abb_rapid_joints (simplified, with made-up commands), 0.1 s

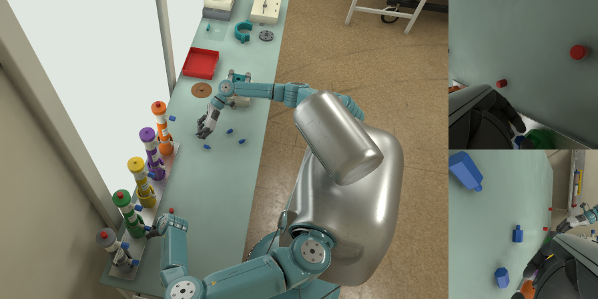R joints 50 42 -42 67 108 -60 -135, 600 -248 31, 65 28 -71, -39 92 0, 14, tips 17 27 106, 17 67 108, 7 43 74. L joints 102 46 -121 106 49 -37 -31, 565 229 61, 67 36 -65, 3 87 50, 4, tips 18 -32 106, 18 -60 108, 6 -43 74. Torso joints 258. Base. Camera 194 563 1254, 18 -52 -83, -93 -36 3
T_ROB_R: MoveAbsJ [49.6,41.5,-42.3,66.7,108.1,-60.4,-134.8], v10, fine, tool0;
T_ROB_R: g_MoveTo 13.8;
T_ROB_R: Set_thumb [17.4,26.6,106.3];
T_ROB_R: Set_index [17.1,67.3,107.9];
T_ROB_R: Set_middle [6.6,43.4,73.7];
T_ROB_L: MoveAbsJ [101.6,46.4,-121.3,105.6,48.6,-36.7,-31.2], v10, fine, tool0;
T_ROB_L: g_MoveTo 4.3;
T_ROB_L: Set_thumb [17.8,-32.2,106.3];
T_ROB_L: Set_index [18.0,-59.9,108.2];
T_ROB_L: Set_middle [6.4,-43.2,74.4];
Set_torso [257.5];
Set_base [0.0,0.0,0.0];

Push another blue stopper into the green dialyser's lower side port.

T_ROB_R: Set_thumb [17.5,26.6,106.3];
T_ROB_R: Set_index [16.9,67.5,108.0];
T_ROB_R: Set_middle [6.6,43.4,73.8];
T_ROB_L: MoveAbsJ [101.6,46.4,-121.3,105.6,48.7,-36.7,-31.3], v10, fine, tool0;
T_ROB_L: g_MoveTo 0.3;
T_ROB_L: Set_thumb [17.8,-34.7,106.3];
T_ROB_L: Set_index [19.1,-54.9,108.2];
T_ROB_L: Set_middle [6.4,-43.3,74.6];
Set_base [0.1,0.0,0.0];
